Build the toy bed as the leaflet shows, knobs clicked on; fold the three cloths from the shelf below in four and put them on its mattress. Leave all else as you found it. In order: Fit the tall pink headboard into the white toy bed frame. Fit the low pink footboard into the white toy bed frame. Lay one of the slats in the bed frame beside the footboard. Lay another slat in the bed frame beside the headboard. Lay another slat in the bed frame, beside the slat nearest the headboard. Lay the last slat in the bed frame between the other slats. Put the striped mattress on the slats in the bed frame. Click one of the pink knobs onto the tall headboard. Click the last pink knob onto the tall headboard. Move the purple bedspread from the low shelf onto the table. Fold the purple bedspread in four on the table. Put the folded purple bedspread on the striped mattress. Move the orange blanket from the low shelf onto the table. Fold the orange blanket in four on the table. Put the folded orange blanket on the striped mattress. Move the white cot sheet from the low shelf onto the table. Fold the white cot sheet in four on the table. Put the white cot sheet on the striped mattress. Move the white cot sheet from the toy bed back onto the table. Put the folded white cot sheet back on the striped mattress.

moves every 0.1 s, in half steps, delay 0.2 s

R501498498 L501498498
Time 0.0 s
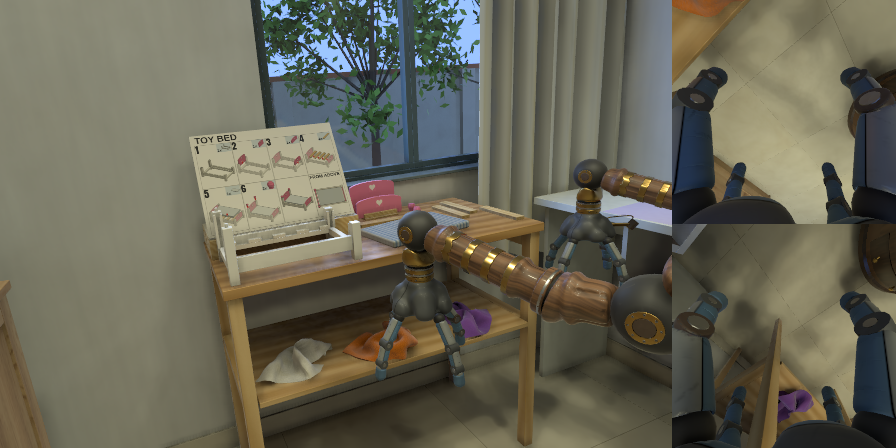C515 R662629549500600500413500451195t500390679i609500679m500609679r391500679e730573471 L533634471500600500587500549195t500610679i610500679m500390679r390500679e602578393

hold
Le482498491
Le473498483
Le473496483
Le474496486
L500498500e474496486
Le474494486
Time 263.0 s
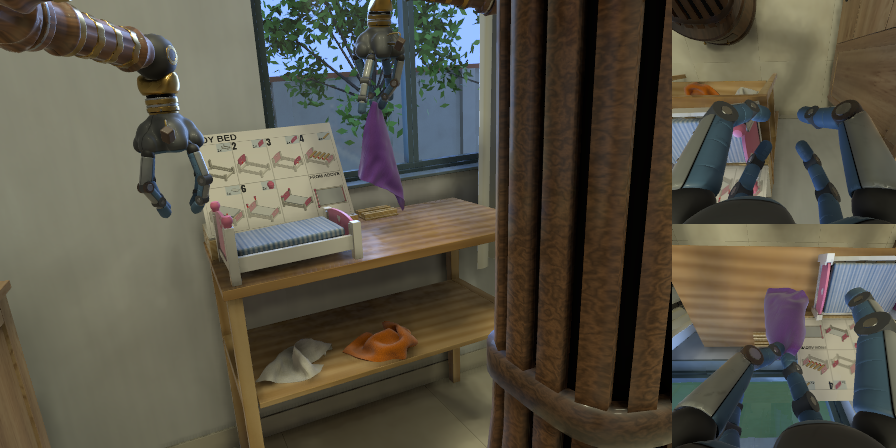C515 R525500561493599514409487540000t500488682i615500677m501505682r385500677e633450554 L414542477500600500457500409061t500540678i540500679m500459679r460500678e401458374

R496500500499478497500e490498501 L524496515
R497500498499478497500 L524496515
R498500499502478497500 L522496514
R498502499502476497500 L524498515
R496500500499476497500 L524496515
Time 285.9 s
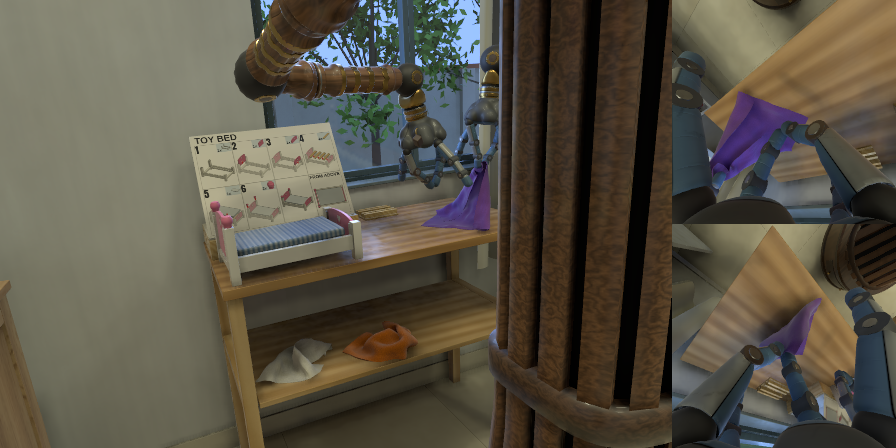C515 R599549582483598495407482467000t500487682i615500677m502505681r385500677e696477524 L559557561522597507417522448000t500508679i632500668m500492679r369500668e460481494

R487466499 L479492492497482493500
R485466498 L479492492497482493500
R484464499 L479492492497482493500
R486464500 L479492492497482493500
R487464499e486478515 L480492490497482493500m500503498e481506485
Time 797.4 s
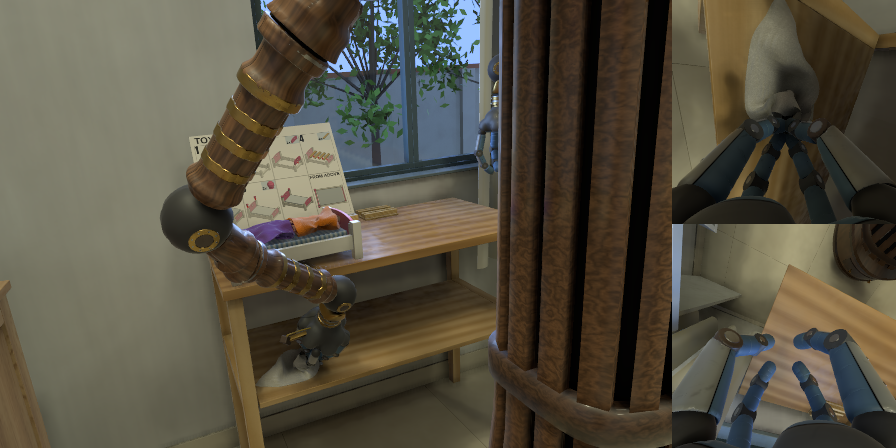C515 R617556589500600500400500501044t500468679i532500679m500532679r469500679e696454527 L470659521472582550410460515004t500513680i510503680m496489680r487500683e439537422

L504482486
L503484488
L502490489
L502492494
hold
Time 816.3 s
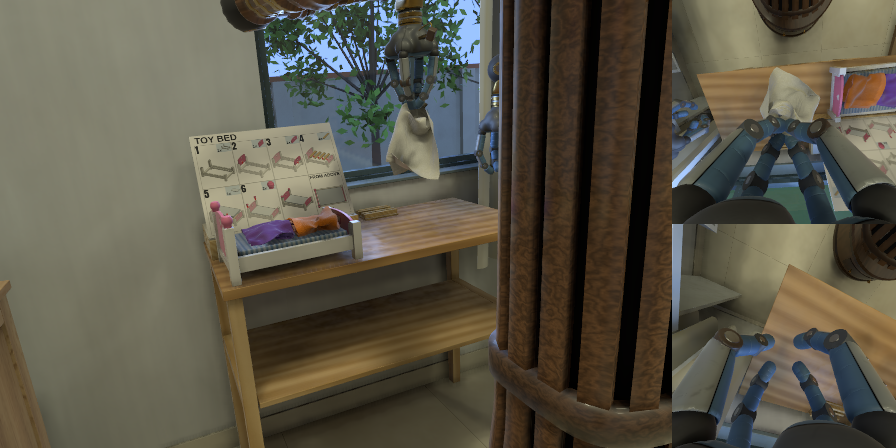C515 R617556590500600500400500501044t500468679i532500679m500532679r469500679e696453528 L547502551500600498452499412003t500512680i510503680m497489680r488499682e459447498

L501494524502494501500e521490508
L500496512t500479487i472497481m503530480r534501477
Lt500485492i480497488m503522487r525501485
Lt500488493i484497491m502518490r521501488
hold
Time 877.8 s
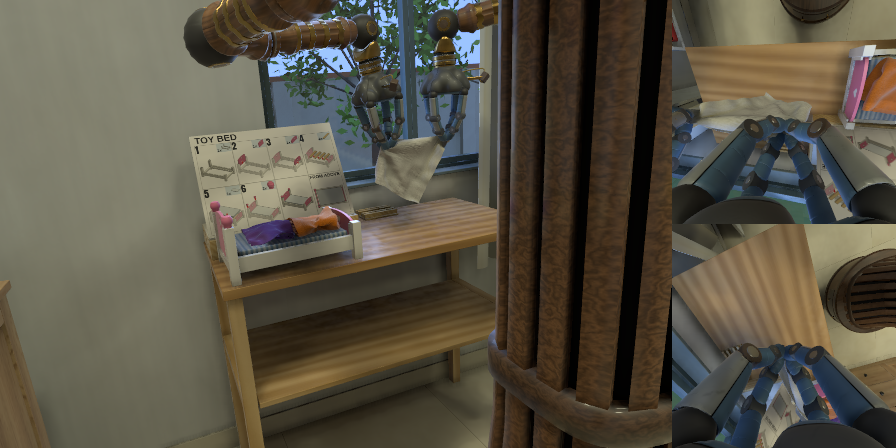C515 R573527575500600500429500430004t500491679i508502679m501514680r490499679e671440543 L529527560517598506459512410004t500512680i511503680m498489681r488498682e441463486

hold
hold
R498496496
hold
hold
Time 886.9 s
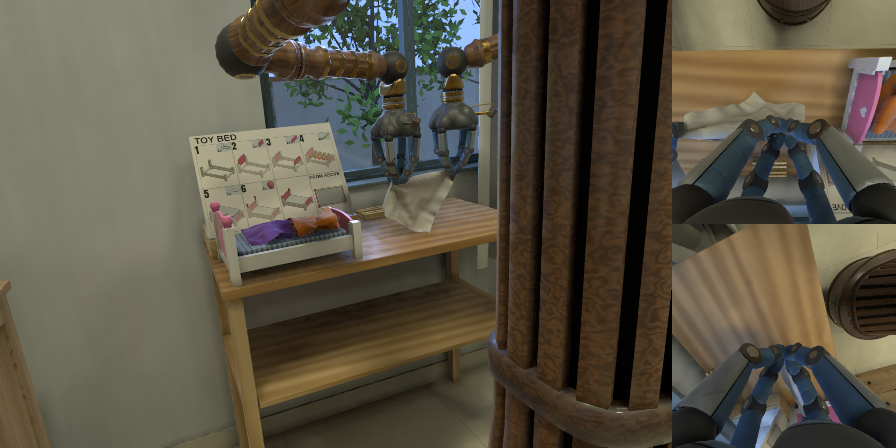C515 R577551573500600499429500429004t500491679i508502679m501514680r490499679e674453542 L535552558500600499458499409003t500512680i511503680m498489681r488498683e453469493

R486530534 L485532535t500477485i467497477m502534476r539502475
R486530534 L485532535r539502474
R486530536 L485530535
R486530536 L485530535e524512511
R485530535e464520512 L485530535
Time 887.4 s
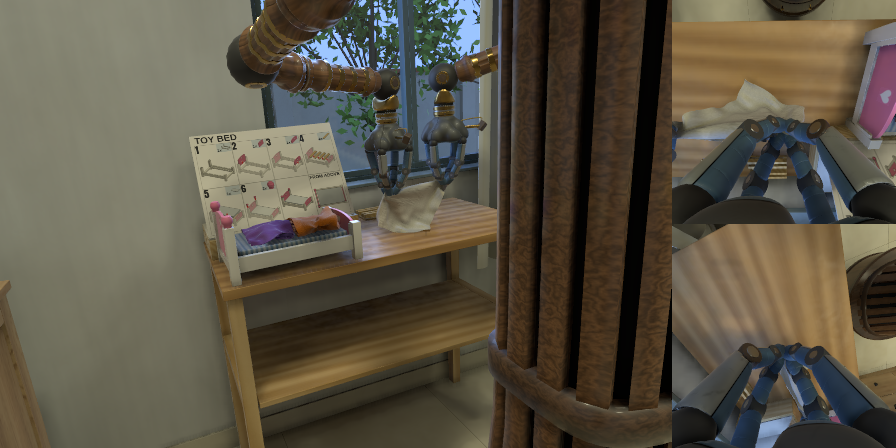C515 R573560584500600499429500429004t500491679i508502679m501514680r490499679e667460545 L531561568500600499458499409003t500512680i511503680m498489681r489499683e457474495

R485528535 L486530536
R485528535 L485532535
R486530536 L485530535
R486530536 L485530535
R486528534 L485530535
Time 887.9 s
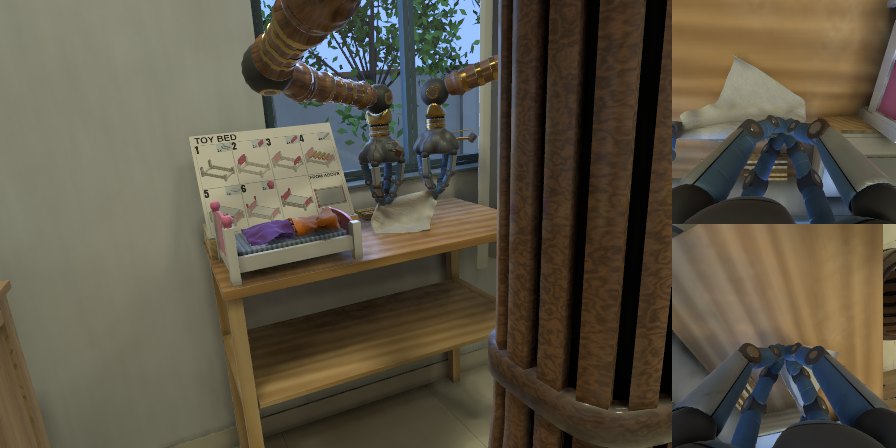C515 R570569595500600499429499429004t500491679i508502679m501514680r490499679e658466548 L527570579500600499458499409003t500512680i511503680m498489681r489499683e464478497

R486524529 L488526530
R489518524e468514506 L488520526
R492514516e473510504 L492514516
R495508511 L494508510
R497504505 L497504505t500479487i470497480m502531479r535501477
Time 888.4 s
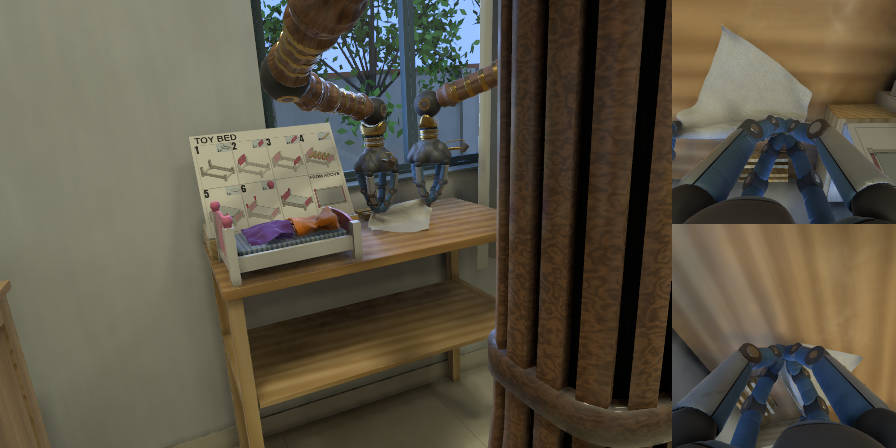C515 R566577604500600499429499429004t500491679i508502679m501514680r490499679e650471550 L523578588501600499458499409003t500512680i511503680m498489681r489499683e472482500

Lt500485491i479497487m502522486r526501485
R499496497 Lt500487493i483497490m502518489r522501488
hold
hold
hold
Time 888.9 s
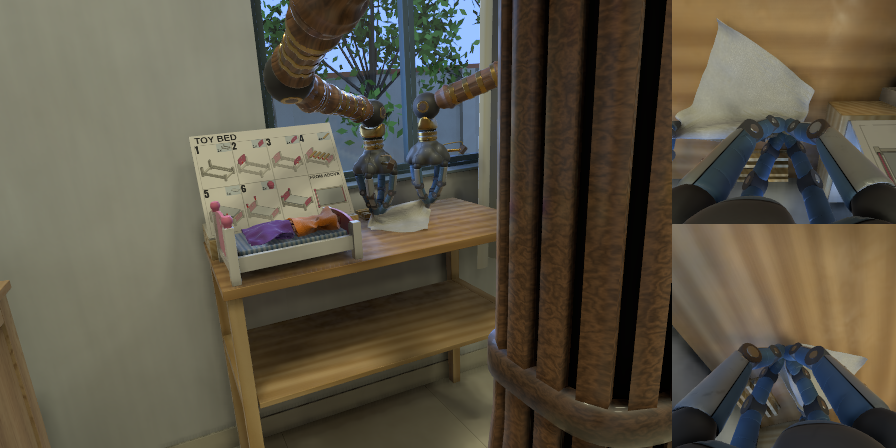C515 R566578605500600500429500429004t500491679i508502679m501514680r490499679e648472550 L523579590500600500458500409004t500512681i512503681m498488681r488499683e474483500

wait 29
Lt500489493i484497490m502517490r521501489
Lt500500497i496497494m502505494r507501493
Lt500512499i512497498m502488498r488501498
Lt500516500i521498501m501483498r481501496
Lt500518500i520498501m501480501r482501497
Lt500510499i511500500m500488501r487501499
Lt500503499i503500499r494500500
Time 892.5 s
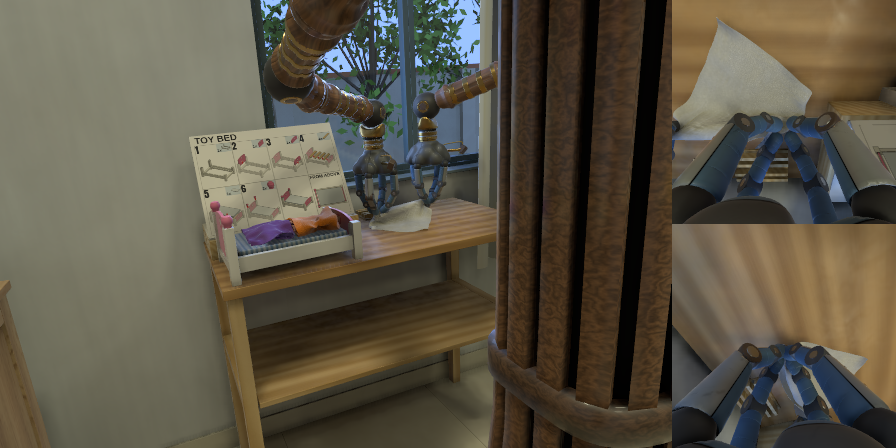C515 R566578605500600500429500429004t500491679i508502679m501514680r490499679e648472550 L523579590500600500458500409022t500522679i521500678m500480678r481499680e474483500

hold
hold
L498498499
hold
L498500496
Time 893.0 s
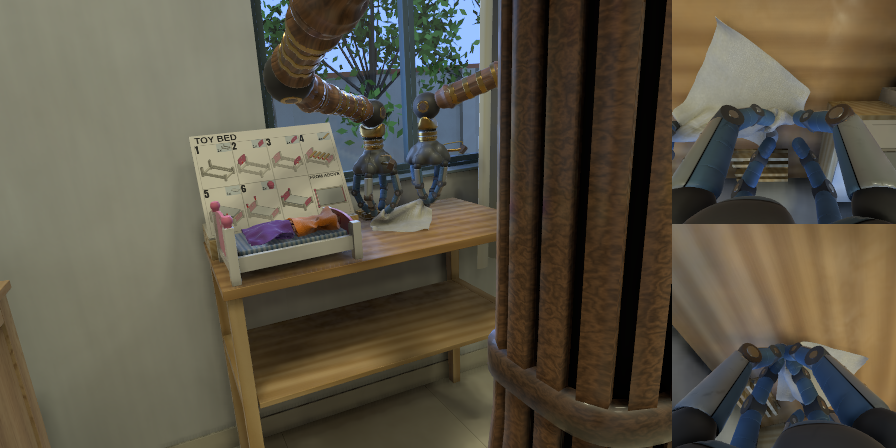C515 R566578605500600500429500429004t500491679i508502679m501514680r490499679e648472550 L523579590500600500458500409043t500531678i532500678m500469679r468500679e474483500

L497500498
hold
hold
L497498498
hold
L497500498
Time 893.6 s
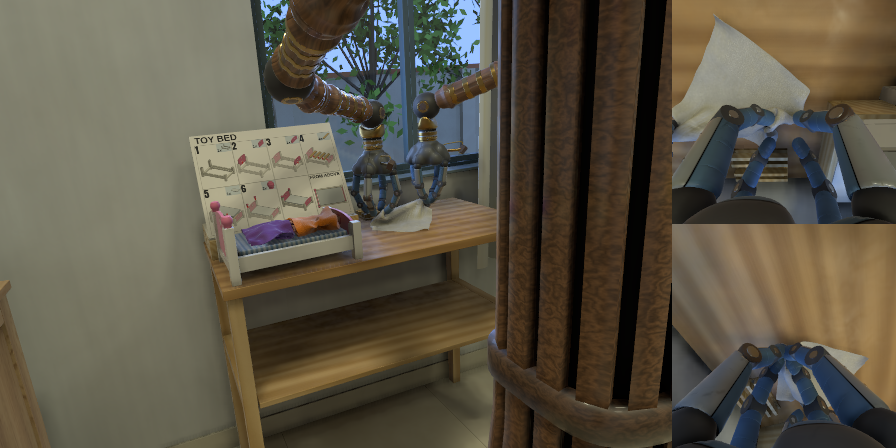C515 R566578605500600500429500429004t500491679i508502679m501514680r490499679e648472550 L523579590500600500458500409043t500531678i532500678m500469679r468500679e474483500

hold
hold
hold
hold
L499490494
L498478492e498488503
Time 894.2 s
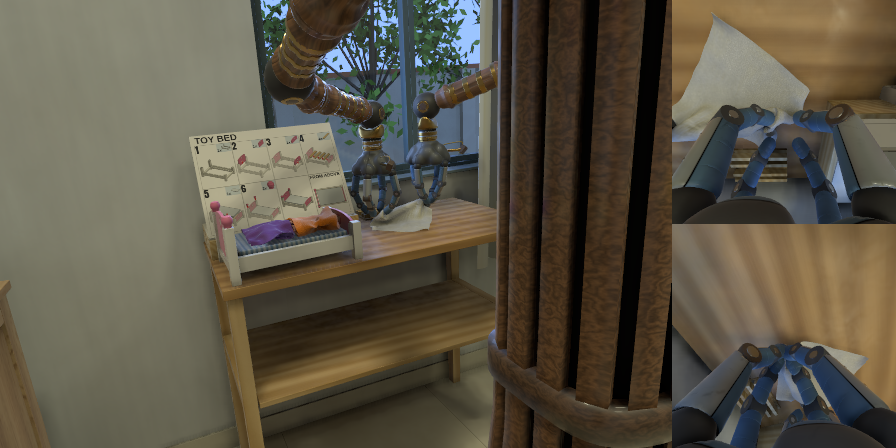C515 R566578605500600500429500429004t500491679i508502679m501514680r490499679e648472550 L522580590500600500458500409043t500531678i532500678m500469679r468500679e474483500

L500468488e493480503
L505460484
L510456478
L514458474
L525470468500496500500
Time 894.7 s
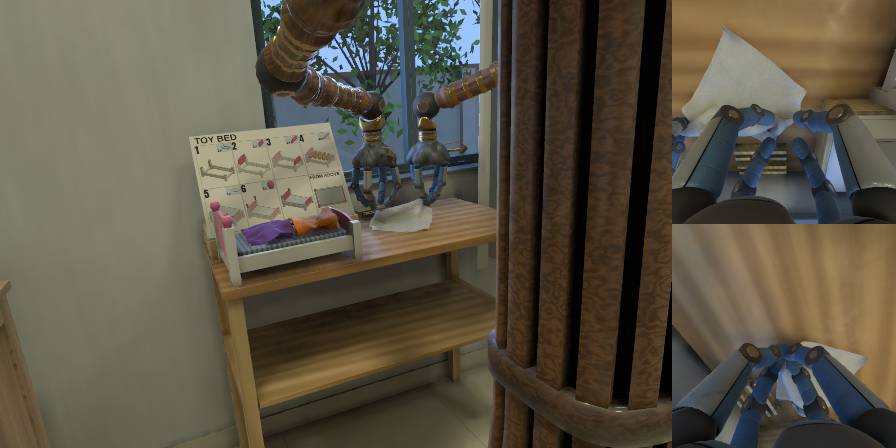C515 R566578605500600500429500429004t500491679i508502679m501514680r490499679e648472550 L523572588500600500458500409043t500531678i532500678m500468679r468500679e471479500

L535484463500490500500
L543496459498486499500e507500504
L547502456498486499500
L549502457500488500500
L547506456500488500500
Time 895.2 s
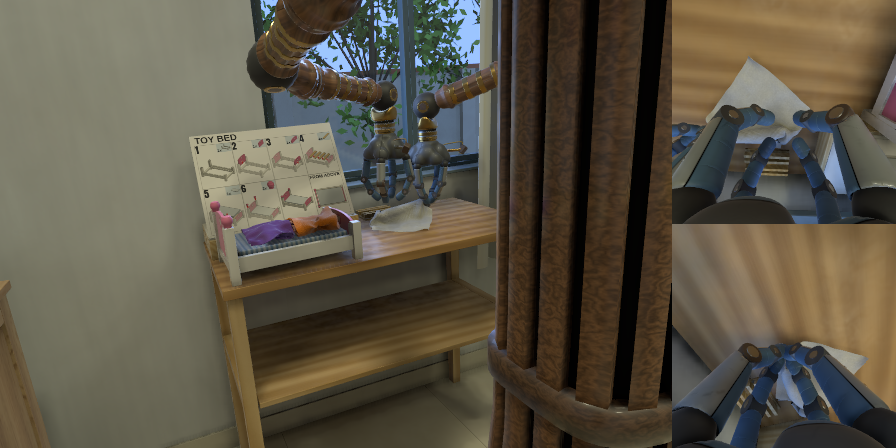C515 R566578605500600500429500429004t500491679i508502679m501514680r490499679e648472550 L532568579500600500465500406043t500531678i532500678m500468679r468500679e467477499

L546512461498488499500
L545518467498490499500
L542528475
L540536483e532520506
L535536489500500500500e535516508
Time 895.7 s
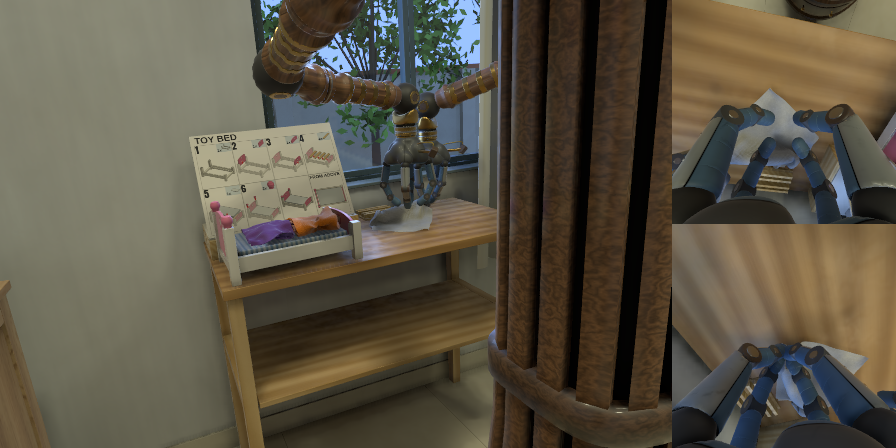C515 R566578605500600500429500429004t500491679i508502679m501514680r490499679e648472550 L545571569500600500475500403043t500531678i532500678m500468679r468500679e469480499

L529532492
L521524492
L512516496
L505506496
hold
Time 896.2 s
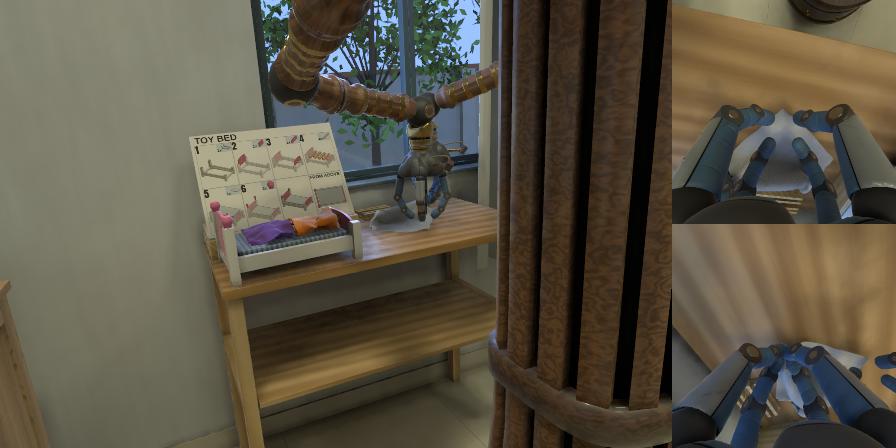C515 R566578605500600500429500429004t500491679i508502679m501514680r490499679e648472550 L553580567500600500476499403043t500531678i532500678m500468679r468500679e476485500

L499498497
hold
hold
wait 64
L499508497
L500518496
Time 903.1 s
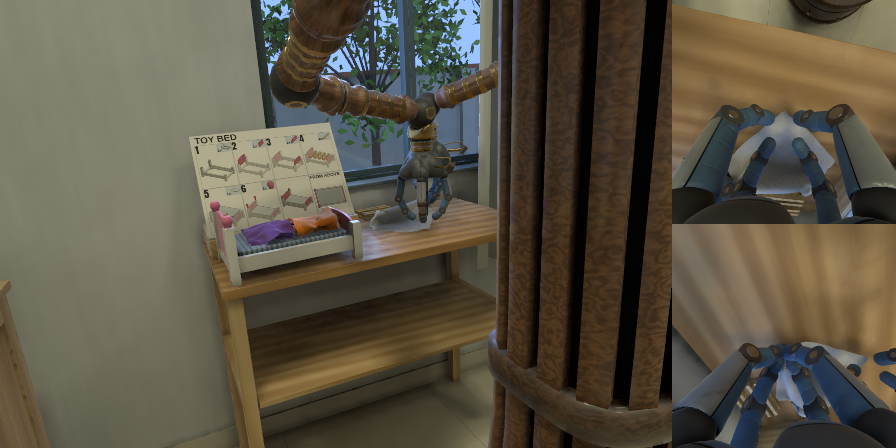C515 R566578605500600500429500429004t500491679i508502679m501514680r490499679e648472550 L554581567500600500475500403043t500531678i532500678m500468679r468500679e477486500

L502522494
L500518496
L499510497
hold
hold
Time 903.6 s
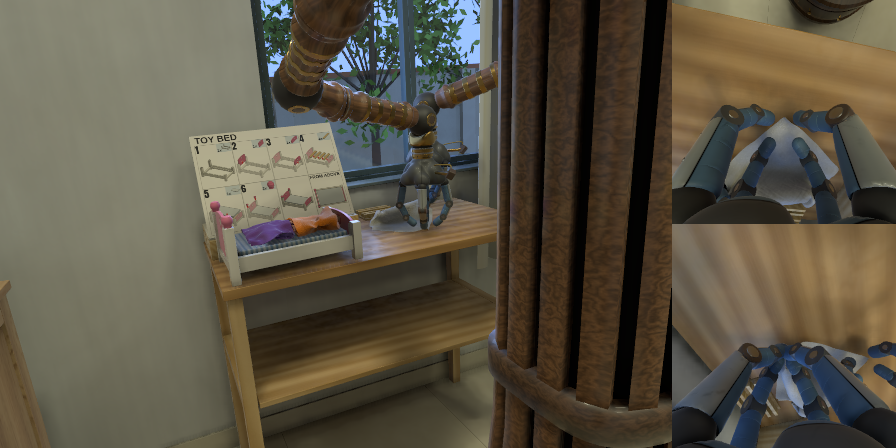C515 R566578605500600500429500429004t500491679i508502679m501514680r490499679e648472550 L554586566500600500475500403043t500531678i532500678m500468679r468500679e478488500

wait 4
L498508496
L498516496
L499512497
hold
hold
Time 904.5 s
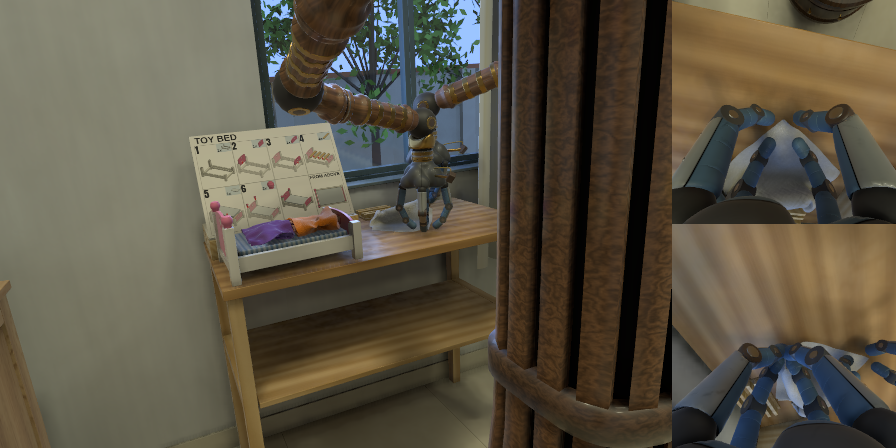C515 R566578605500600500429500429004t500491679i508502679m501514680r490499679e648472550 L554588566500600500475500403043t500531678i532500678m500468679r468500679e478490499

hold
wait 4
L499500497
L499504497
L499506497
L499506497
